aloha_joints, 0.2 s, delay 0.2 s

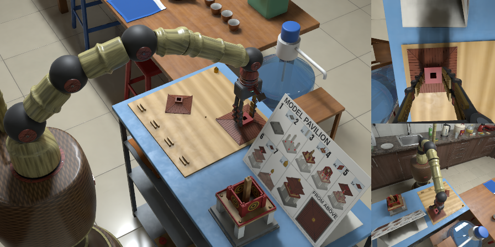R joints 6 47 18 55 0 60 -103, 795 -79 54, 0 0 -100, -99 -12 0, 50. Torso joints 163. Camera 22 -1242 1507, 28 62 -73, 91 -42 -1
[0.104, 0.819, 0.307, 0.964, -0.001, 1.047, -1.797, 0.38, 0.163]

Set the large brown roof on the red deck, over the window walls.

[0.104, 0.808, 0.303, 0.966, -0.001, 1.059, -1.798, 0.30, 0.163]
